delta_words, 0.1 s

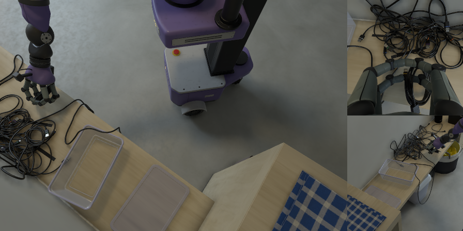R -485 720 314, -29 73 -62, -90 0 43, 0, tips 18 -5 131, 18 4 132, -18 12 130, -18 -10 130. Camera 787, 1 94 35, 100 -1 0

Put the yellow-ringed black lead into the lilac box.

R right 2 up 47 near 4 cw 4t500515489i500476481m500479486r500521486
